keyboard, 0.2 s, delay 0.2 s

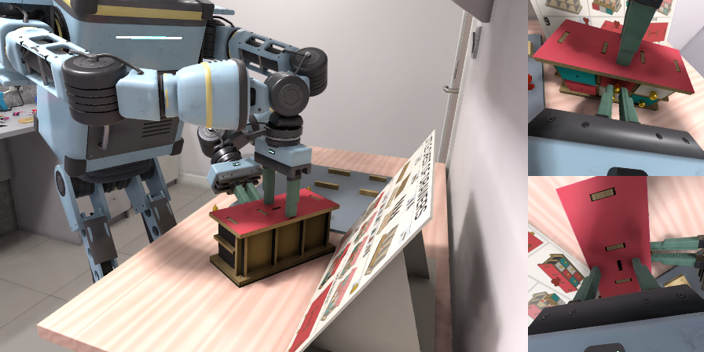R 39 309 721, 0 100 0, -59 0 81, 57. L -6 350 782, 49 54 -68, -81 0 -59, 12. Base. Camera 426, 1 33 94, 100 -3 0

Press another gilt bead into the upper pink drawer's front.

R> f4 x1 L> d3 s4 x12
